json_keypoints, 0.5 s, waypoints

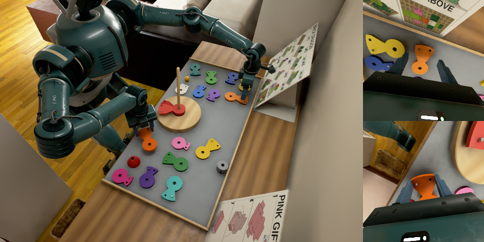R 315 -171 788, 0 1 -100, 70 71 0, 55. L 648 197 808, 0 0 -100, 5 -100 0, 74. Base. Camera 682 -642 1564, -25 58 -78, 92 38 -1
{"right": {"points": [314.6, -171.7, 908.0, 288.3, -197.7, 787.8, 340.8, -144.1, 788.1]}, "left": {"points": [648.3, 196.8, 928.4, 650.7, 149.7, 808.5, 645.7, 243.5, 808.3]}, "base": [0.0, 0.0, 0.000]}

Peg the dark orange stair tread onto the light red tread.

{"right": {"points": [324.7, -147.6, 1043.6, 320.7, -180.1, 923.6, 329.4, -115.2, 923.6]}, "left": {"points": [648.1, 196.9, 928.5, 650.6, 149.8, 808.6, 645.7, 243.5, 808.4]}}
